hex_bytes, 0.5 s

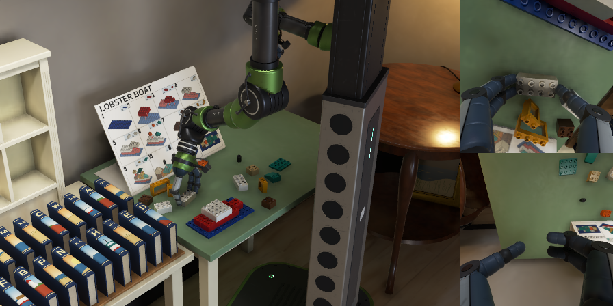R 137 971 2169, 0 100 0, -64 0 -77, 30, tips 0 -24 130, 12 23 131, -12 23 131. L -128 1203 1759, 0 100 0, -48 0 -88, 59, tips 0 38 145, 12 -38 147, -12 -38 147. Base. Camera 1967, 0 51 86, 100 -1 0

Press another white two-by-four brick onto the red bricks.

800800800800800800C2680080080080080080080080080089F8766467F97F965EA53800800800800800800800800800800800800
